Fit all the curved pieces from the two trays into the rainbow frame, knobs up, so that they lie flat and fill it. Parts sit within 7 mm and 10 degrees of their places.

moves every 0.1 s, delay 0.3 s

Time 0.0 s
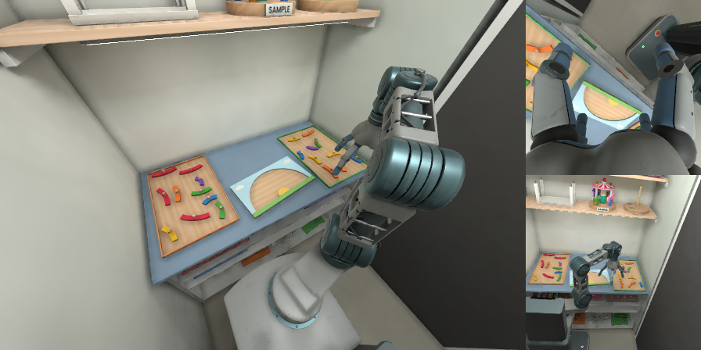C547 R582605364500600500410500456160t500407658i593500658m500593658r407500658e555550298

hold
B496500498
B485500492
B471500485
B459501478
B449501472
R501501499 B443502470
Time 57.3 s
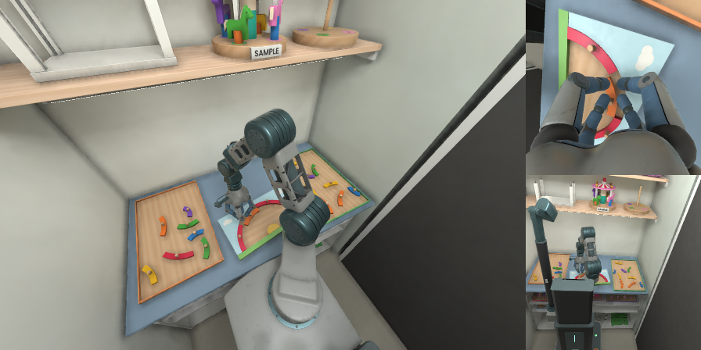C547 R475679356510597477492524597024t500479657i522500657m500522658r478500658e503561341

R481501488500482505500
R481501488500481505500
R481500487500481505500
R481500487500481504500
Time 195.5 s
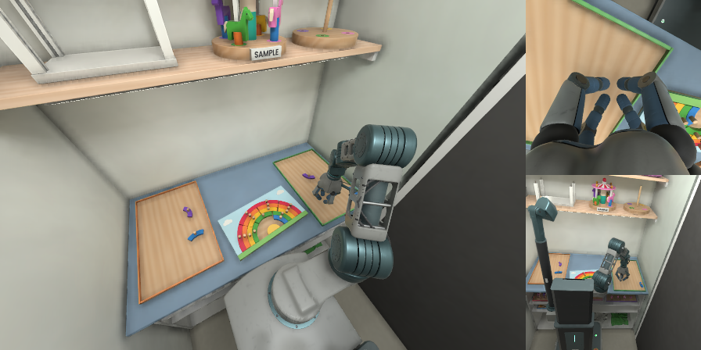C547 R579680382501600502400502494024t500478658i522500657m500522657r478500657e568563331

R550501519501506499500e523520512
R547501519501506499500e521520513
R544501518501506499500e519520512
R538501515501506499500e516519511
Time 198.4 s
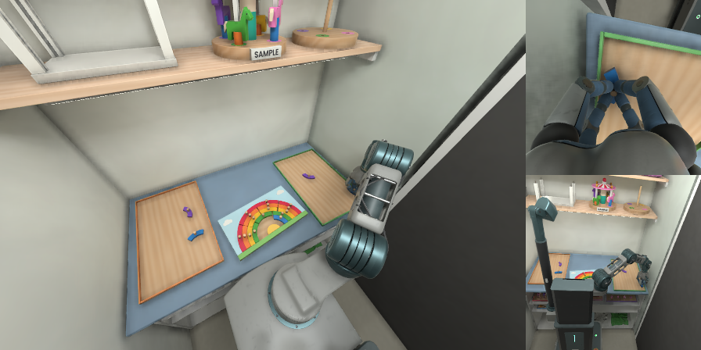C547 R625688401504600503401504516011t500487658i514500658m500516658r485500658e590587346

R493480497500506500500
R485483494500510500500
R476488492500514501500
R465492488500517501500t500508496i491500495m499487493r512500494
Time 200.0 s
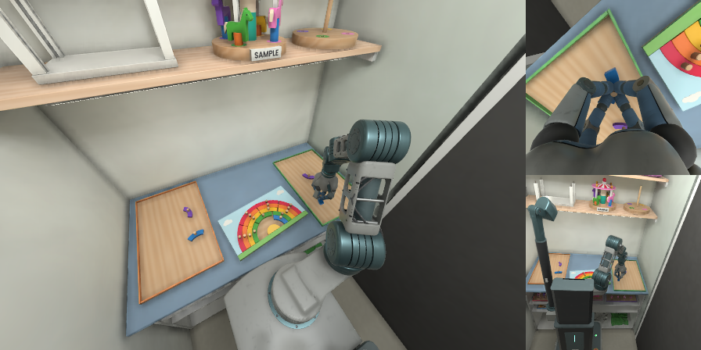C547 R568676380505600500439503580007t500489658i513500656m500515658r487500657e562559331

R448500479500518501500i488501493m499483490r516501491
R446500481499518501500i488501493m499483491r516501491
R446501481499518501500i488501493m498483491r516501491
R447501481500518501500i488501494m498483491r516501491
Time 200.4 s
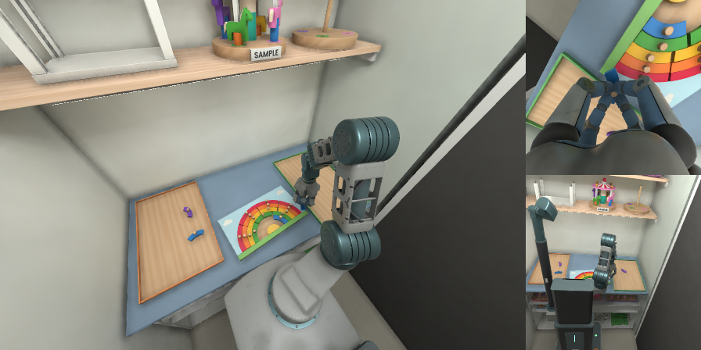C546 R546676372505600499462503592007t500489658i513500656m500514658r487500657e552556327

R448500481500518501500i488501494m498483491r516501491e481500497
R451500482500518500500i488501494m498483491r516501491e481502498
R456501483499518500500i488501493m498483491r516501491e483503499
R463503486499517501500i488501493m498483491r516501491
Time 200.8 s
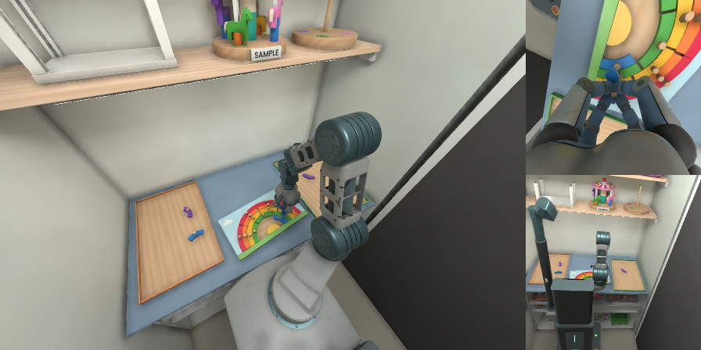C547 R524676363504600498486502599007t500489658i513500657m500515658r487500657e542554326

R473504490500515501500i488501493m498483491r516501491
R484506494500512501500i488501494m498483491r516501491
R491507497500508501500i488501494m498483491r516501491
R497505499i488501494m498483491r516501491
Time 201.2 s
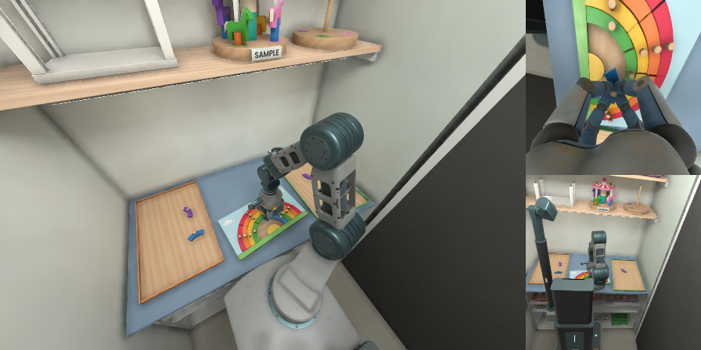C547 R506677357503600497511503599007t500489658i513500657m500515658r487500657e534555325

Ri488501493m498483491r516501491
R500501500i488502493m498483491r516502491
Rt499510495i488502493m498483491r516502491
Rt499510495i488502494m498483491r516502491
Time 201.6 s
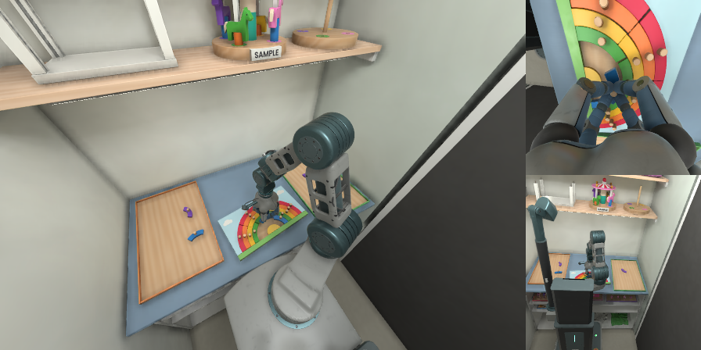C547 R503679355502600497521503598007t500489658i513500657m500515658r487500657e531556327

Rt499510495i488502494m498483491r516502491
Rt499510495i488502494m498483491r517502491
R500503500t499510495i488502494m498483491r517502491
R500508499500498500500t499510495i488502493m498483490r517502490
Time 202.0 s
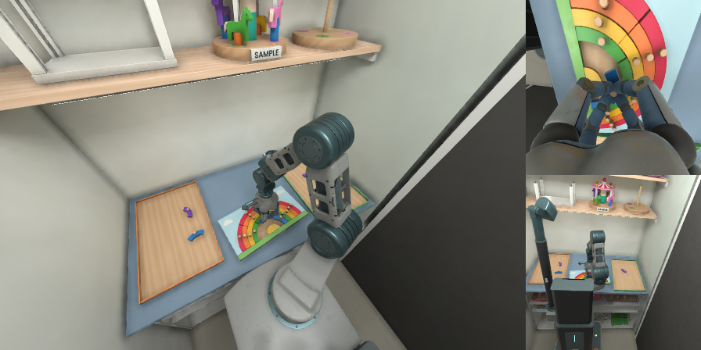C547 R503679355502600497521503598007t500489658i513500657m500515658r487500657e531556327

R501512498t499510495i488502493m498483490r516502491
R501513498i488502493m498483490r516502491
R500512499500499500500i488502494m498483491r516502491
R500510500i488502494m498483491r516502491
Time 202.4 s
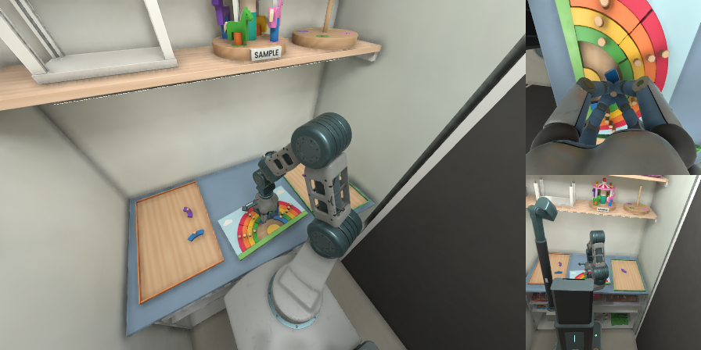C547 R503681355502600497519503598007t500489658i513500657m500515658r487500657e530556328

R500509503t499509495i489502494m498483491r516502491
R500508507t499509495i488502493m498483490r516502491
R500506508t499509495i488502493m498483490r516502491
R500504505t499509495i488502493m498483490r516502491
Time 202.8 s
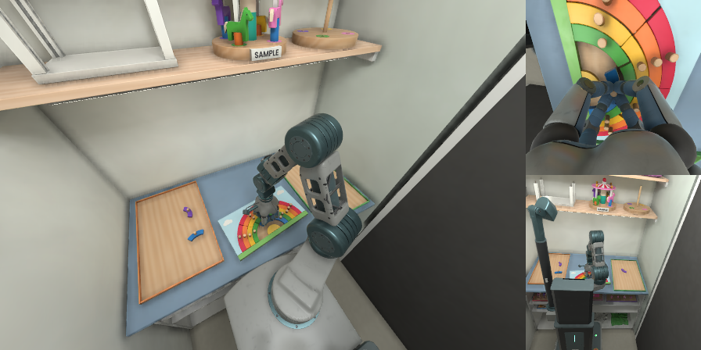C547 R503686355502600496518503598007t500489658i513500657m500515658r487500657e527558331

R500502502i489502494m497483491r516502491
Ri489502494m497483491r516502491
Rt499509496i489502494m497483491r516502491
Rt499509496i489502494m497483491r516502491
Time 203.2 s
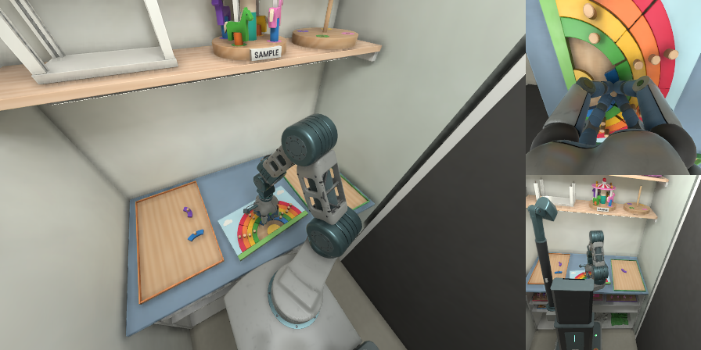C547 R503688357502600496518503598007t500489657i513500657m500514657r487500657e525560334

Rt499509496i489502494m497483491r516502491
Rt499507496i492502495m498487493r512501493
Rt500502499i497501499m499495498r504501498
Rt500499500i501500500m500501500r499500500
Rt500497500i503500500m500503500r497500500
Rt500495500i505500500m500505500r495500500
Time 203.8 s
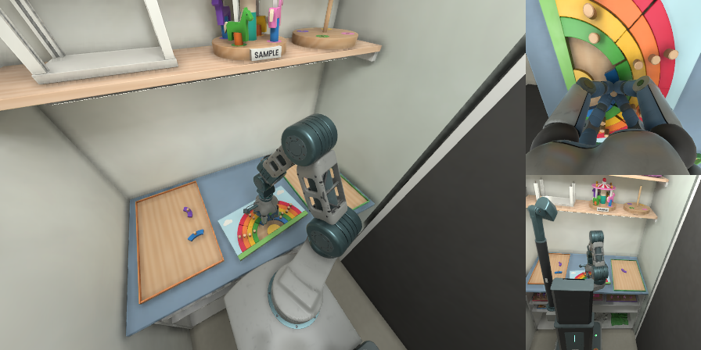C547 R503688358502600497518503598007t500488658i513500657m500515657r487500657e525560334

Rt500490499i509500500m500509499r492500499
R500501500t500492500m500510500r494500500
Rt500496500m500509500r497500500
R500500500i503500501m500506501
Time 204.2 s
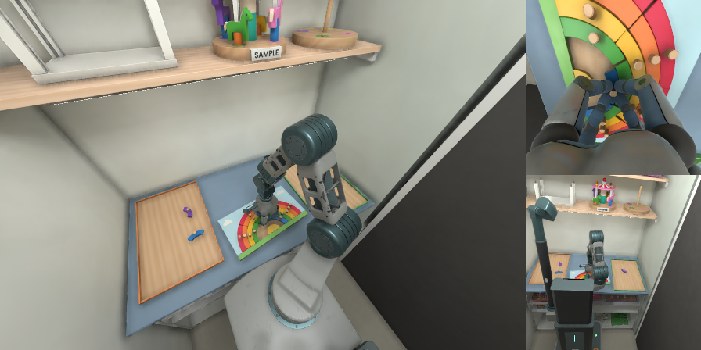C547 R503688358502600497518503598014t500484658i517500657m500517657r483500658e525560334

R500497500i502500501
R499492500i499500501m500500501
R497486499i498500500m500495500
R493483498
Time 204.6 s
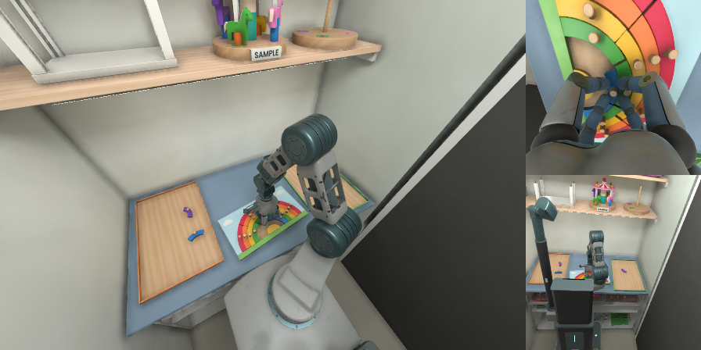C547 R503688358502600497518503598029t500478658i523500657m500527657r478500657e525560334

R484486496
R474490495500499500500m500498500
R463495492
R455499490501499501500
